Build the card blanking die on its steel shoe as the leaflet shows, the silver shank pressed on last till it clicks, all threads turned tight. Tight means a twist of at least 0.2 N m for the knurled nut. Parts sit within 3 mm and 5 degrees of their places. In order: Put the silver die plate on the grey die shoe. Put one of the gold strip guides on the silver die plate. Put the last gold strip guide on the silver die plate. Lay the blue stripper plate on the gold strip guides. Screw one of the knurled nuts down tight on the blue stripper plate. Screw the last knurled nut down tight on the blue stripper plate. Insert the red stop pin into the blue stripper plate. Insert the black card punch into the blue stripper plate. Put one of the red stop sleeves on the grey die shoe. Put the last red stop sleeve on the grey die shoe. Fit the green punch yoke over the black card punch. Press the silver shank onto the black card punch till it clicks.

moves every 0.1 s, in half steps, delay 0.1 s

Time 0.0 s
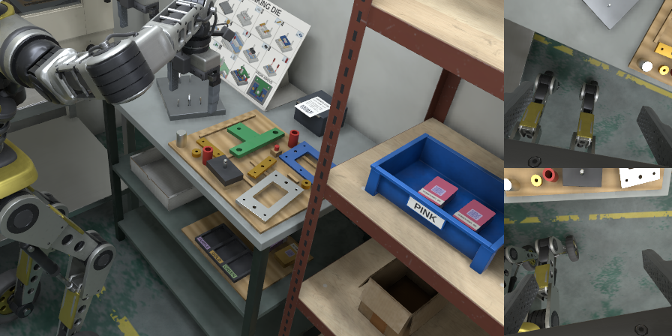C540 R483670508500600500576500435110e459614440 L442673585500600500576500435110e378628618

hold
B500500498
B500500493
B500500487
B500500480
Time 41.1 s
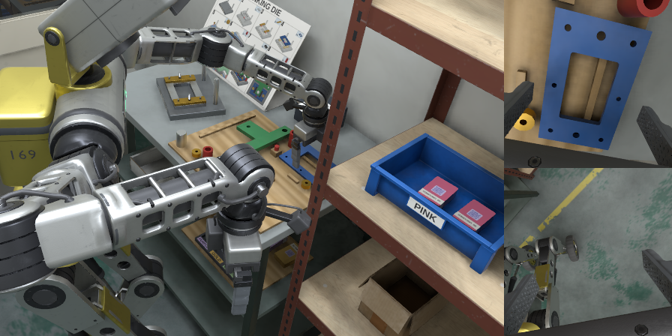C540 R509670386500600500517500401110e447614349 L565733546511599509577486562110e492665562

L502526500
L502528500
L502524502
L503520504
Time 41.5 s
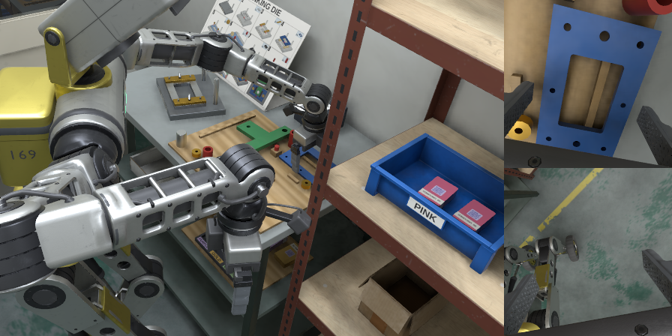C540 R509670386500600500517500401110e447614349 L566738546511599509577486562110e492667561

L502518502
hold
L500504500
hold
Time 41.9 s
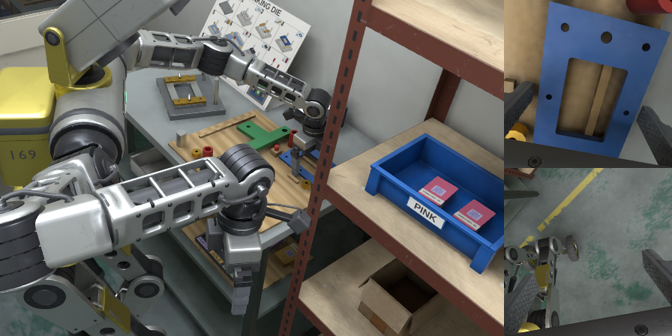C540 R509670386500600500517500401110e447614349 L566741546511599509577486562110e492669559

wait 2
L500500500500498500460
L500500500500498500460
L500500500500500500490
L500500500502500500490
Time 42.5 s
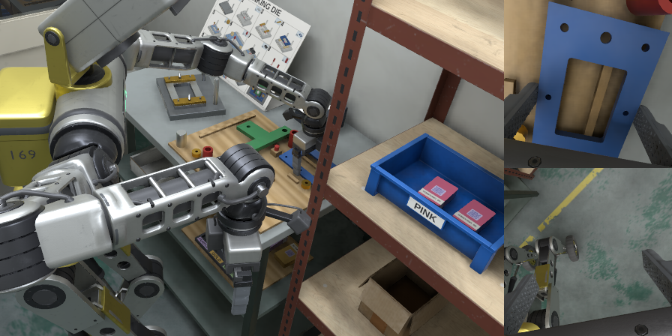C540 R509670386500600500517500401110e447614349 L566741546511599509577486563100e492669559

L500496500502500500490
L500476500
L498448502
L491416510e490456536
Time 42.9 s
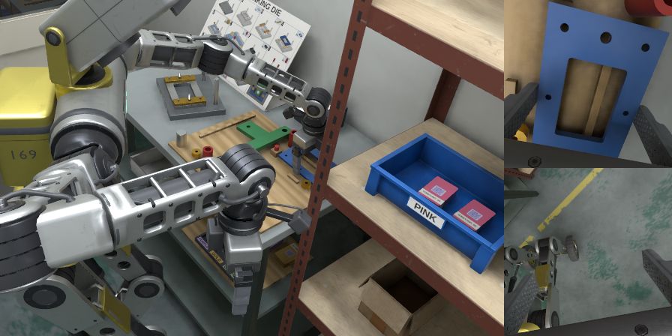C540 R509670386500600500517500401110e447614349 L566739546510599510577486562100e492669560

L479400518498502500500e484450547
L459408533498506502500e464454563
L443426546498508502500e447466572
L427450559498506502500e434476576
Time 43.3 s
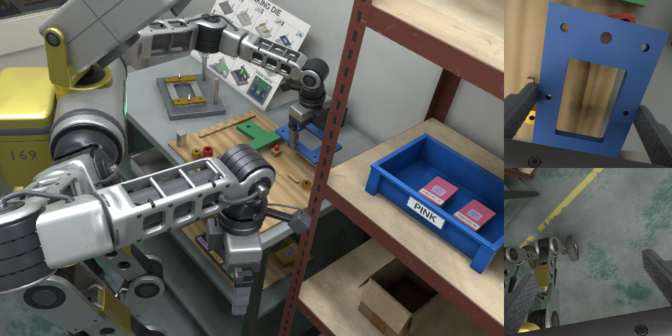C540 R509670386500600500517500401110e447615349 L557719553510599509579487560100e485658574

L421468564498508502500e429482571
L418484566499508504500e423490564
L416490567499508504500e417492559
L416490567499508504500e417490550
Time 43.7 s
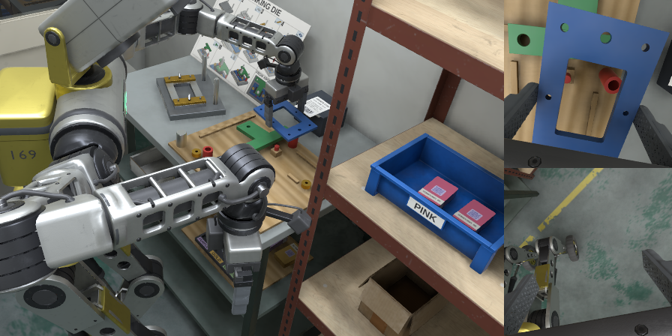C540 R509670386500600500517500401110e447614349 L542716565508599507582489556100e472656585

L416490567499510504500e416492542
L416490567499510504500e413490537
L416492567498508502500e410488531
L418490566498508502500
